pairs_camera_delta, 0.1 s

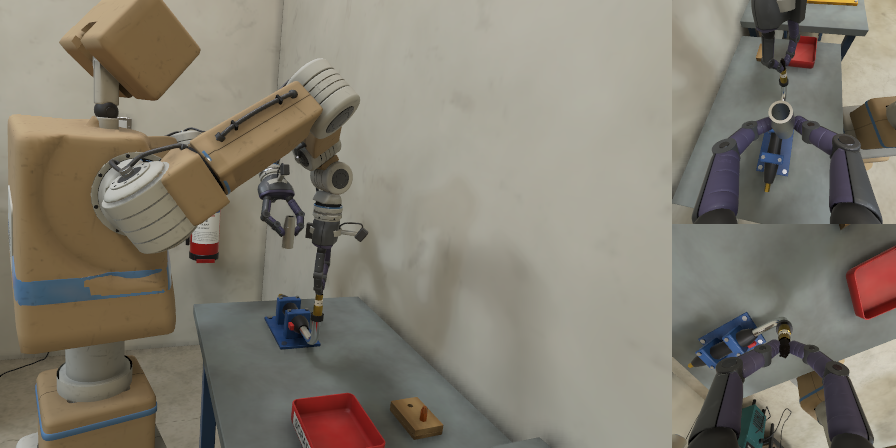R -34 132 998, -10 97 22, -15 20 -97, 6, tips 0 -11 146, 0 11 146. L -114 15 1117, 30 86 -42, -84 3 -53, 19, tips 0 17 145, 0 -19 146. Base. Camera 537, 10 -97 -22

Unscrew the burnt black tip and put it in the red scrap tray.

R: position x=+0 y=-1 z=-1 rotation rx=+2.7 ry=-25.7 rz=-5.7 grip=-6 thumb thumb_x=+0 thumb_y=+21 thumb_z=-11 index index_x=+0 index_y=-28 index_z=-16 | L: position x=+0 y=+0 z=+0 rotation rx=+0.1 ry=+0.0 rz=+0.1 grip=-15 thumb thumb_x=+0 thumb_y=-40 thumb_z=-26 index index_x=+0 index_y=+56 index_z=-51 | base forward=+0 left=+0 turn_left=+0.0
